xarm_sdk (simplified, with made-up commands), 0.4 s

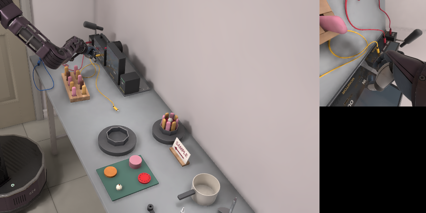R 485 -361 96, 39 -66 -64, 70 66 -26, 15, tips 14 20 90, 14 58 91, 6 36 63, -9 33 55, -18 33 50. Base. Camera -884 -1508 1295, 68 35 -64, 54 -84 11
arm.set_servo_cartesian([484.8, -361.4, 95.8, -157.9, 46.3, 149.7])
arm.set_gripper_position(155)
arm.move_thumb(14.0, 20.1, 90.3)
arm.move_index(14.1, 58.4, 91.5)
arm.move_middle(5.6, 36.3, 62.8)
arm.move_ring(-8.7, 33.4, 55.3)
arm.move_little(-18.3, 33.3, 49.6)
base.move(0.0, 0.0, 0.0)

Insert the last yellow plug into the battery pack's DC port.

arm.set_servo_cartesian([433.2, -442.5, 99.8, -162.9, 49.2, 129.1])
arm.move_thumb(14.0, 19.9, 90.3)
arm.move_index(13.9, 58.5, 91.4)
arm.move_middle(5.6, 36.3, 62.9)
arm.move_ring(-8.7, 33.5, 55.3)
arm.move_little(-18.1, 33.3, 49.8)
base.move(0.1, 0.0, 0.0)
